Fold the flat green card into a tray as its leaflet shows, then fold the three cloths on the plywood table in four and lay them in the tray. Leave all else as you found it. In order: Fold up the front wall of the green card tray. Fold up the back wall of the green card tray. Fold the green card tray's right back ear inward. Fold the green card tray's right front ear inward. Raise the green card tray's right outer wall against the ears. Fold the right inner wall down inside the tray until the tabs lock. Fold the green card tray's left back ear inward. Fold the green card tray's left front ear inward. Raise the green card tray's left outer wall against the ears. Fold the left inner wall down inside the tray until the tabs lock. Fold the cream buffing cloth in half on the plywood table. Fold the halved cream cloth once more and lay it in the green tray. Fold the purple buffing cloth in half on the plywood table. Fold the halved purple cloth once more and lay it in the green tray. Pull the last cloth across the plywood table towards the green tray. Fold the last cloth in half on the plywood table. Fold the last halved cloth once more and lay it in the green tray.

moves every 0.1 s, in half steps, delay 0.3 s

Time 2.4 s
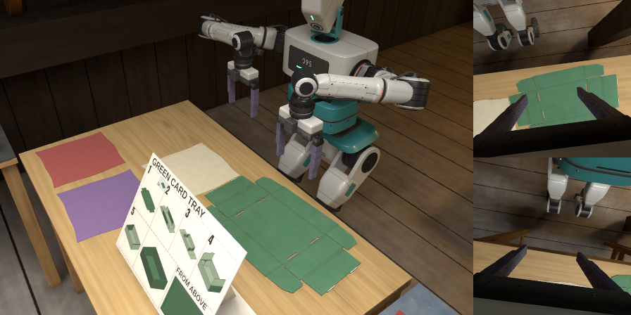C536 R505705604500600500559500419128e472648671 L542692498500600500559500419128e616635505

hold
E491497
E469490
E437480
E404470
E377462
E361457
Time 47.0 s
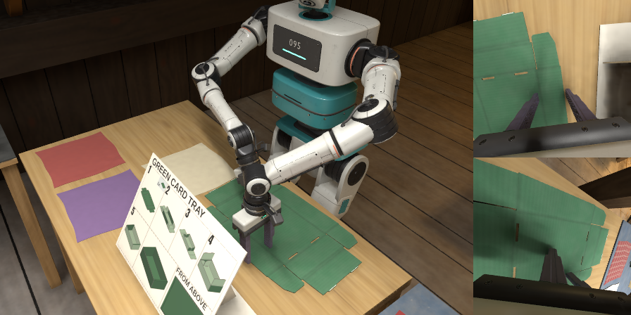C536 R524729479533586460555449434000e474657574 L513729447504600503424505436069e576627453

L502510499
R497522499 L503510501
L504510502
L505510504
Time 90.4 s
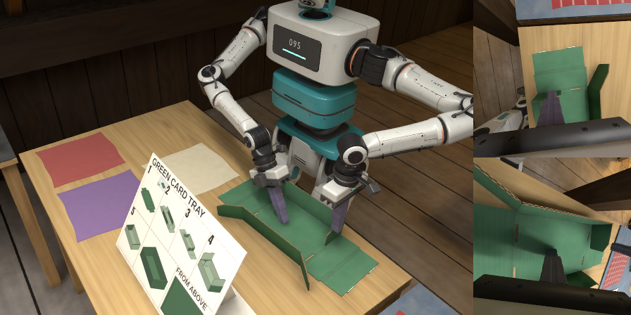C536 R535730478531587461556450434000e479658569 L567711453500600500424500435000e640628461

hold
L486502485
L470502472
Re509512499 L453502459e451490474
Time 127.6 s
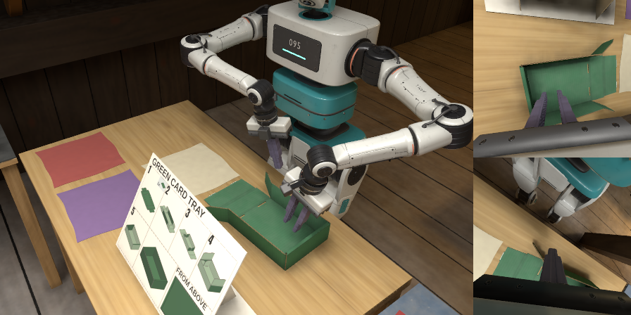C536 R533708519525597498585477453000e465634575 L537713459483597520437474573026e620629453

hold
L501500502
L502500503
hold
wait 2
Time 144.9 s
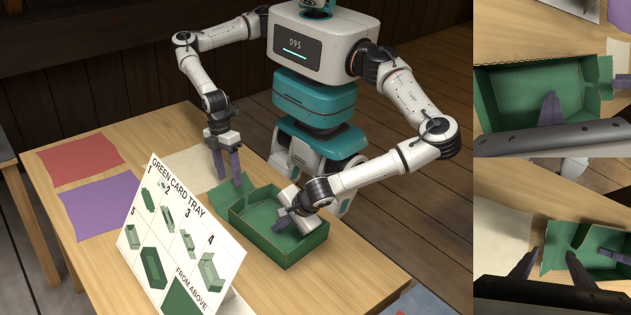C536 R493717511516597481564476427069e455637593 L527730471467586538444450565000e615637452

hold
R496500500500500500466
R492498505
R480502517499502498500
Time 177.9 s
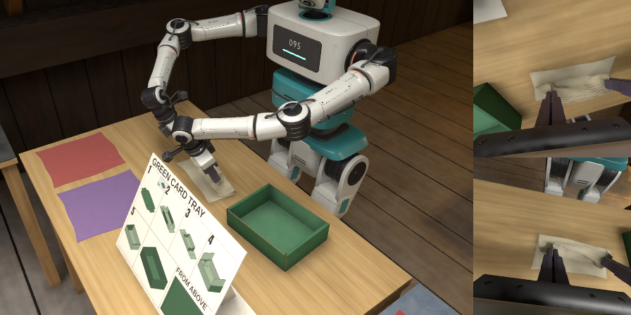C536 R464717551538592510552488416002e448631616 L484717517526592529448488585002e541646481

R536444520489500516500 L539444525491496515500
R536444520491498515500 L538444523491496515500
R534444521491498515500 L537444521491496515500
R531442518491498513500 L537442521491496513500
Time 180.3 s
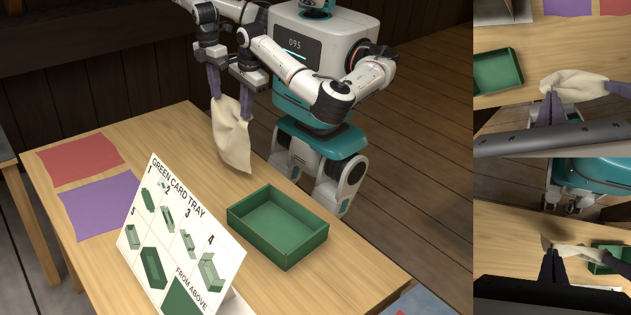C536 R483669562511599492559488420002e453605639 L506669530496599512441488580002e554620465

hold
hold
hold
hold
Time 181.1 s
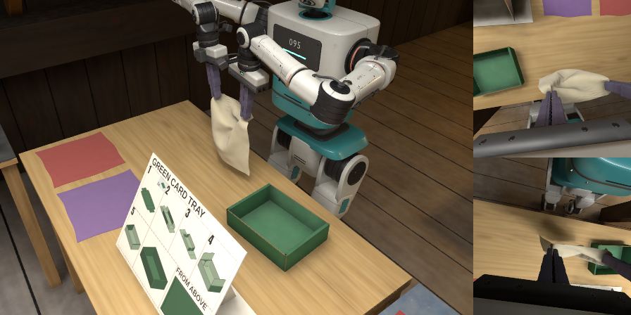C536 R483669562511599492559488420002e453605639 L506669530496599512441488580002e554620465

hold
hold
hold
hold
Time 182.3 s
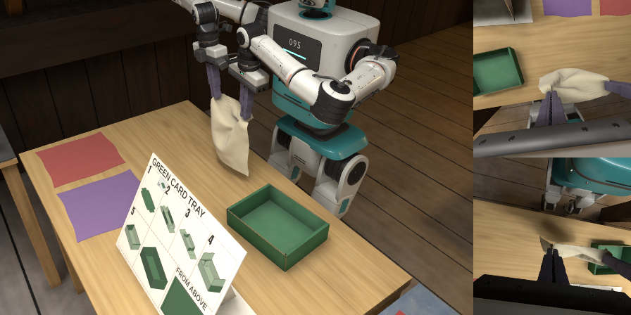C536 R483669562511599492559488420002e453605639 L506669530496599512441488580002e554620465

hold
hold
hold
hold
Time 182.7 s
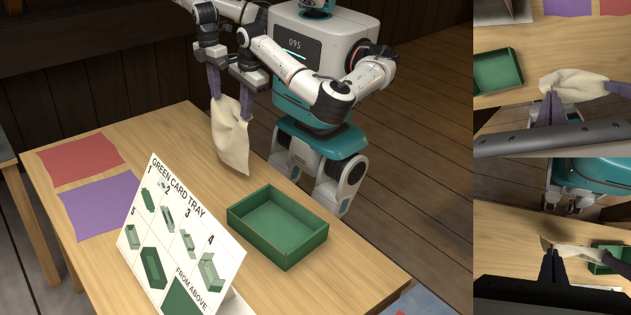C536 R483669562511599492559488420002e453605639 L506669530496599512441488580002e554620465

hold
hold
hold
hold
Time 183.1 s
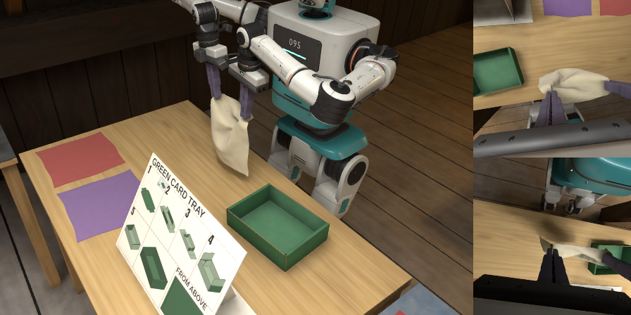C536 R483669562511599492559488420002e453605639 L506669530496599512441488580002e554620465

hold
hold
hold
hold
hold
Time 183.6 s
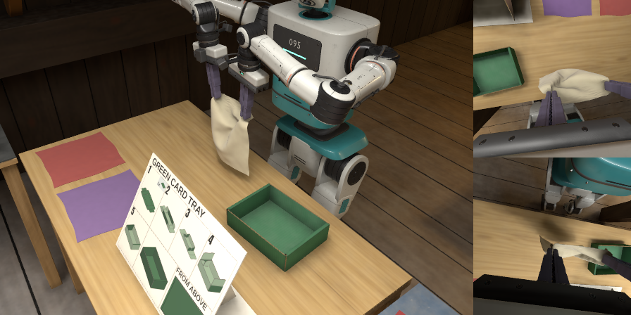C536 R483669562511599492559488420002e453605639 L506669530496599512441488580002e554620465

hold
R496510498 L497510499
R493524497 L495524496502500499500
R489536493501500497500 L490536492
R484542489502500496500 L484542489502500499500
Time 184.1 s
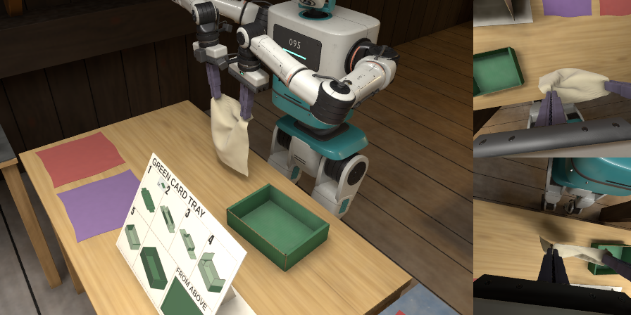C536 R482669562510599492559488420002e453606639 L505669530496599512441488580002e554621465

R477542482 L478542483502502496500
R472536478502500499500 L472538478
R469534477502498499500 L468534475502500499500
R468534475502498499500e495508477 L466532476502500499500
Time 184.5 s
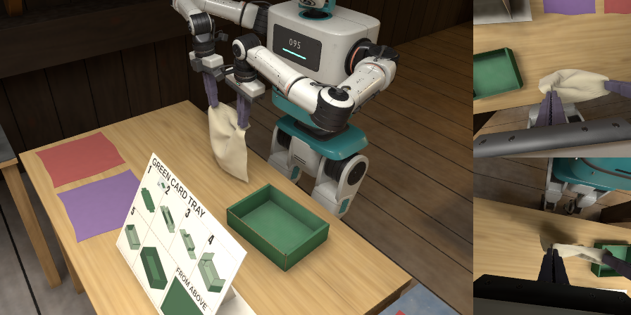C536 R479678559513599494559487420002e451610636 L502678527498599514441488580002e554626465

R466532476502500499500 L466532476501500497500
R466532476502500499500 L468532475
R468532475 L468532475500500500500
R468532475499500498500 L466532476502500499500
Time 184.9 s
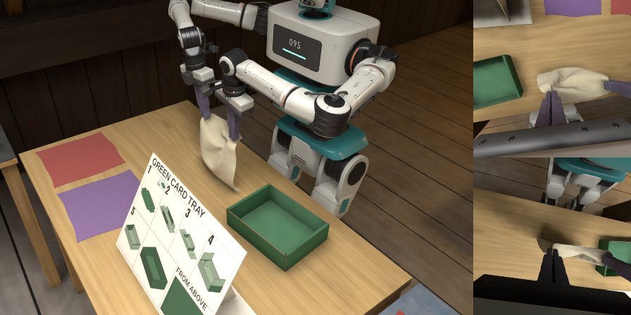C536 R472685554514599496559488420002e450612631 L495685522500599515441488580002e553630466

R465532475 L465532475
R465534475500500500500 L465534475
R468534475 L468532475
R468532475500500500500 L468532475
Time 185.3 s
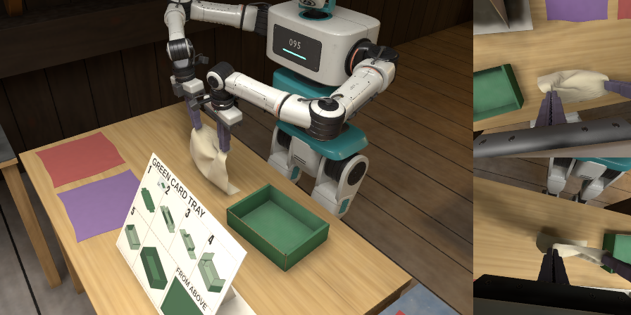C536 R464693549516599496559487420002e449616626 L488692517502599516441488580002e551633468

R468532475 L468534475500500500500
R469532477 L469534477
R474526481 L474526481
R480518487 L481518488
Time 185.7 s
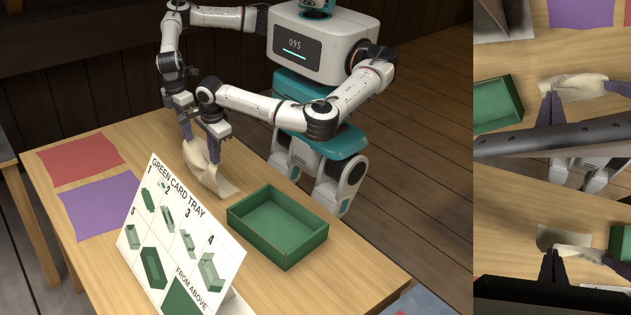C536 R457700543517599496559487420002e448620619 L480700511502599516441488580002e548636470

R491510494 L491510494
hold
R500500500
hold
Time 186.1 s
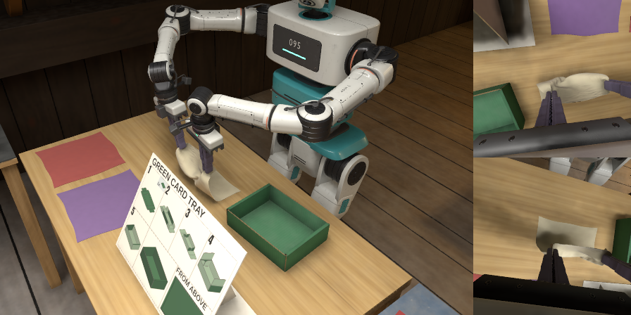C536 R453704540516599496559487420002e448623616 L476704508502599516441488580002e546638473

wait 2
R500498500 L500498500
hold
R502498499 L498498501
hold
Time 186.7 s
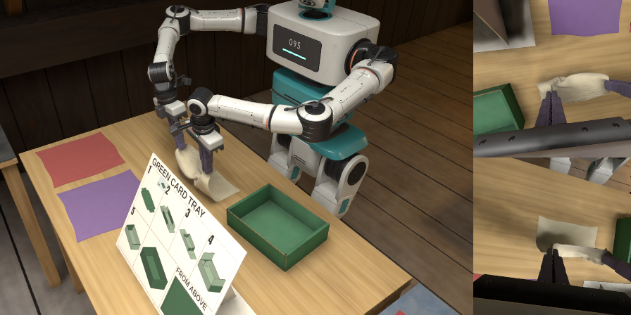C536 R453704540516599496559487420002e448623616 L476704508502599516441488580002e546638472

hold
hold
R496506505497502507500e500492514 L498506504495500508500
R496514509491506513500 L495514508491502513500
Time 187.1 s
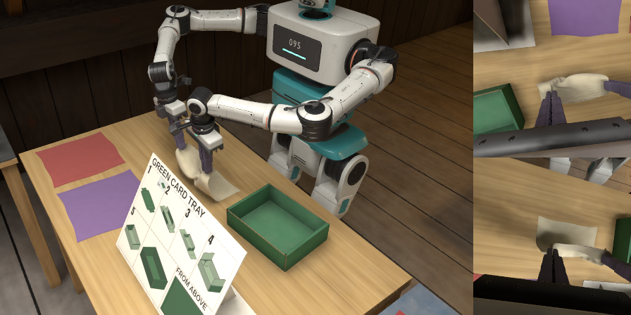C536 R453704540516599496559487420002e448623616 L476704508502599516441488580002e546638473

R503520517490506514500 L501522513490502514500
R512526519490504514500 L511528517491500515500
R519530519490502514500 L519530519491498515500
R525530517491502513500 L525528517493498511500
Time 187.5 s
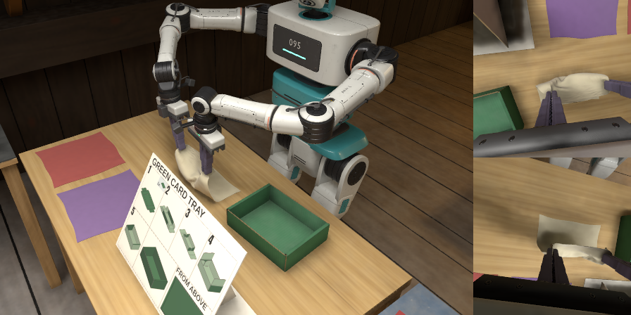C536 R453707542509599491558488419002e448622621 L476707510494599511442488581002e548639471

R526528519493502511500 L525528517494498509500
R525528517494502509500 L525530517494498509500
R525530517494502509500 L525530517494500509500
R525532517495502508500 L522530517494500509500
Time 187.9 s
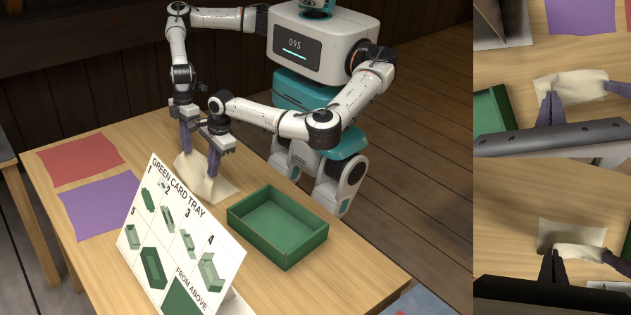C536 R458713546498599484557488419002e448624628 L480713514485599504442487581002e552642468

R522532517495500508500 L522532517495500508500
R522532517494500506500 L522532517495498508500
R522534517494500506500e502514506 L524532516494498506500
R521534515495502508500 L521532515494498506500
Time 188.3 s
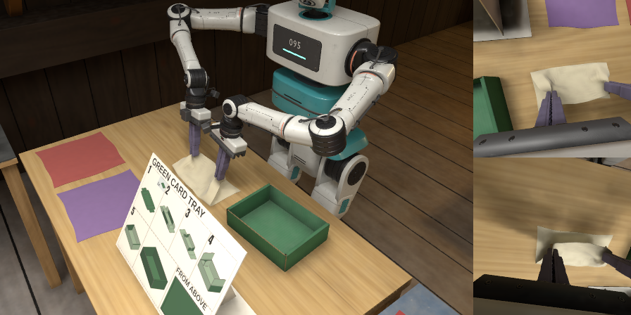C536 R463720550492598480557488419002e449627630 L486720518478598500443487581002e555646467

R516526511497502507500 L516528511496500505500
R513518509498500504500 L513518509498500504500
R506510506 L508510505
R501504502498500501500
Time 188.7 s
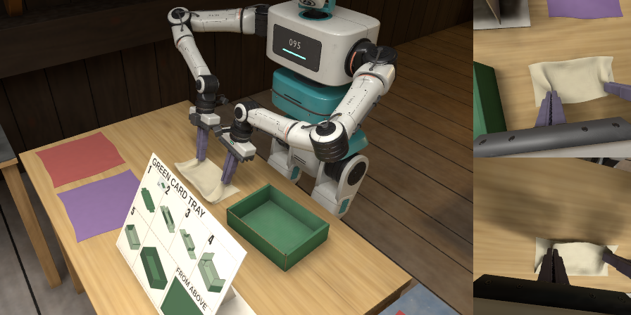C536 R468727553487596476557488419002e449631631 L490727521473596496443488581002e556650467

hold
hold
hold
R500500500500500500533 L499500498498500501533
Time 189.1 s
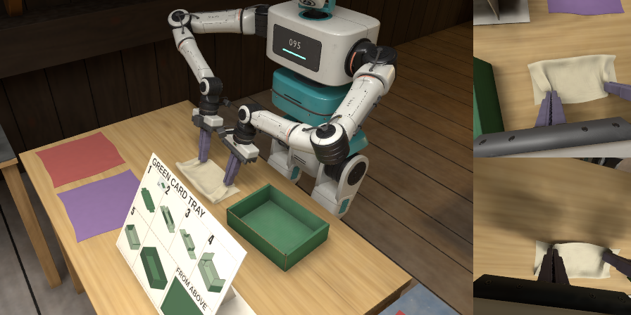C536 R468728553486596475557487419002e449632632 L491728521473596495443488581002e557651467

hold
L500500500
hold
hold
hold
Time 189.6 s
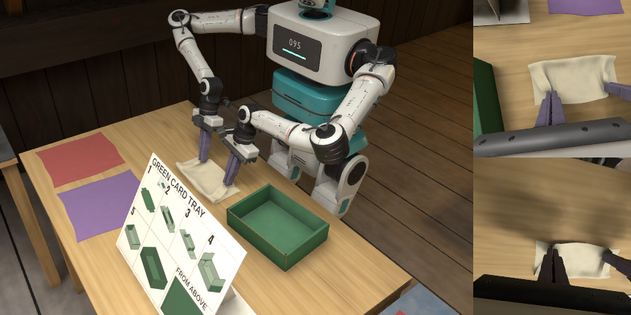C536 R468728553486596475557487419023e449632632 L491728521472596495443488581016e557651468

hold
hold
R494498506 L504498495
R491494513 L509496487
R487490517 L513492480
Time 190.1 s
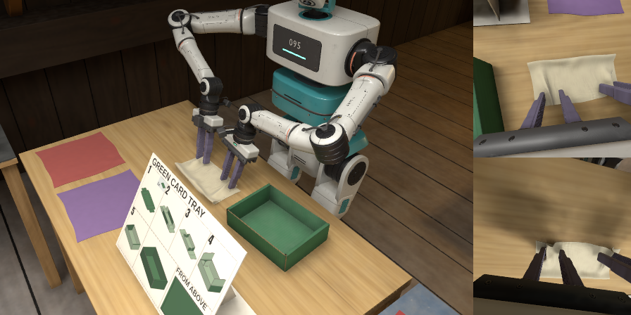C536 R468728553486596475557487419035e449632632 L491728521472596495443488581035e557651468

R486486519 L515486479
R487480517 L510478482
R491472513 L505472485
R496466505 L496468490e501472490
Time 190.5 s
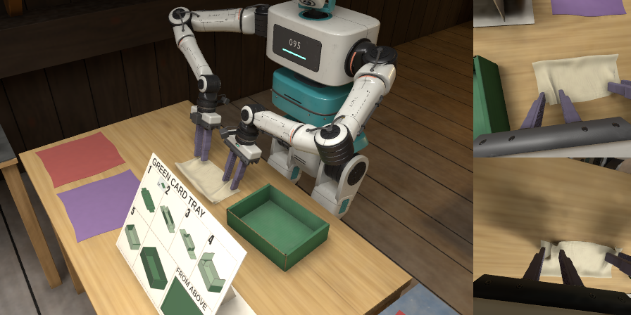C536 R466726557486596475557487419035e450630637 L494726518472596495443488581035e560649465

R499466498 L491468494e493476497
R502480499 L494480499e494490502
Le499494498
R500500500
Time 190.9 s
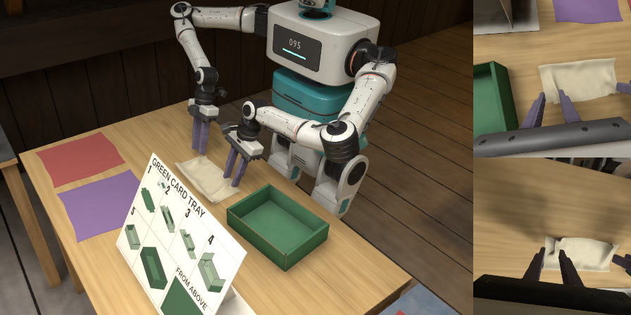C536 R465719558486596475557487419035e450627641 L493719515472596495443488581035e561645463

hold
R500500500500500500508 L497500499502500499508
L490500495502500496500
L481500488504500491500
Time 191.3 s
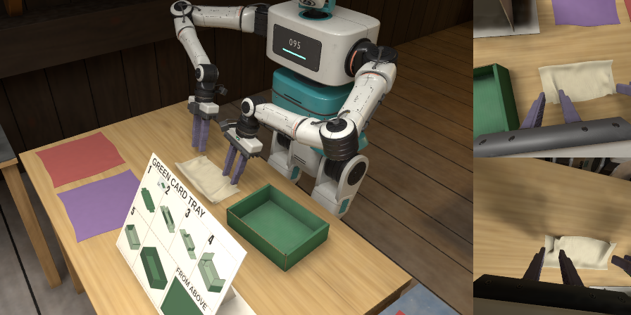C536 R465718558486596475557487419035e450626641 L493718515472596495443488581035e561644463

L470500486506502487500
R499502498 L460500482506502484500
R504506495502500503500 L458500479508502483500
R510508489504500507500 L457500480510502482500
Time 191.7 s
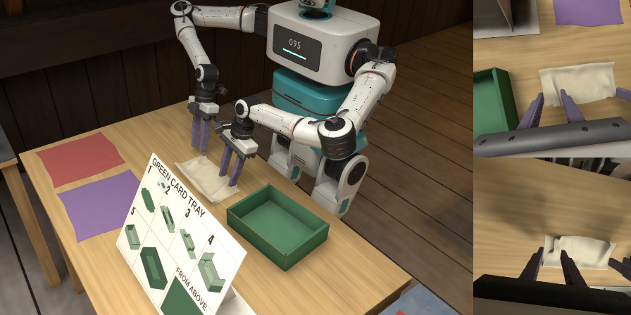C536 R465718558486596475557487419043e450626641 L489719513478598498442489581043e558643464

R518508477504500507500 L458500482509502480500
R522506467505500504500 L458500489507502481500
R523504462505500504500 L459504507504502488500
R523506462 L462508526498500494500
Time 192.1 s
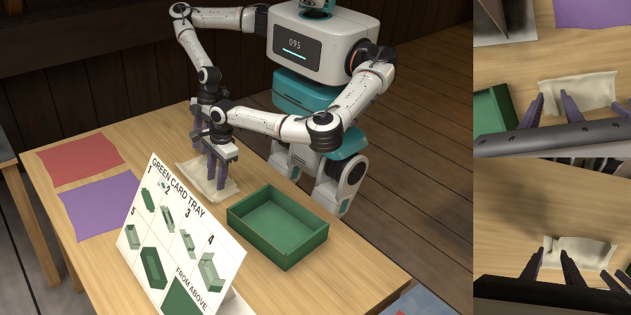C536 R467720555483596477558491419043e449628634 L480719509493600505442492581043e550642470

R524506463504500502500 L466508536
R524504463504500502500 L468508539494500499500
R524504463504500502500e505500437 L468510539495500496500
R524508463504500502500 L468510539496500498500
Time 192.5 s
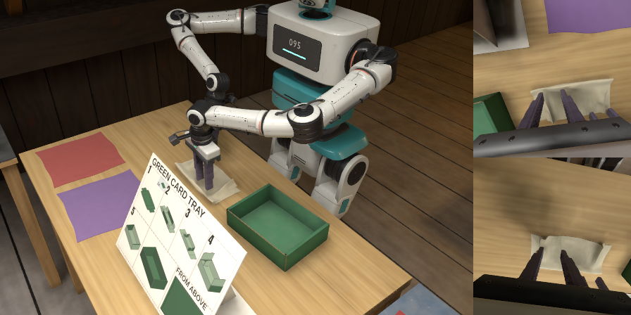C536 R472721547480596481558496419043e448629620 L471720514500600506442495582043e540643481

R521512466 L472516534496500498500
R520516471501500502500 L477524527
R513520480501500502500 L482528516
R507522489 L487526506
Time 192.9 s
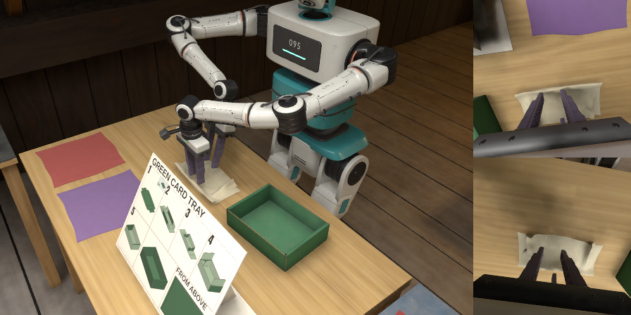C536 R477723539479596483558499418043e450631607 L465722522503600503442499582043e532644493

R502522496 L494524502
R500520500 L498520501
R500514500 L500516500
R500510500 L500510500
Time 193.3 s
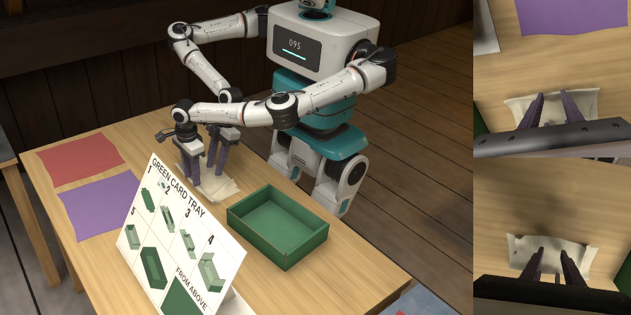C536 R479727536478596484558500418043e451634602 L462728524503600503442500582043e530646500

L500506500
hold
hold
R500504500 L500504500
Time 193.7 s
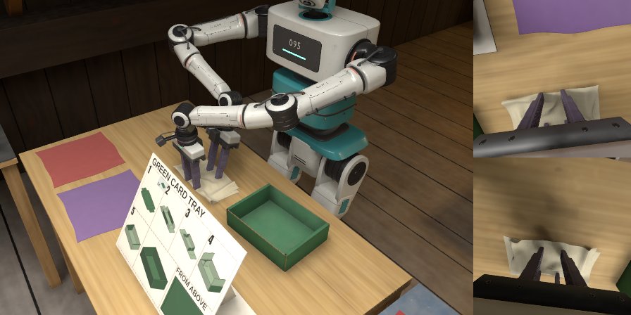C536 R479729536478596484558500418043e452635602 L462730524503600502442500582043e530647500

R500506500 L500506500
hold
hold
R500506500500500500494 L500506500500500500494
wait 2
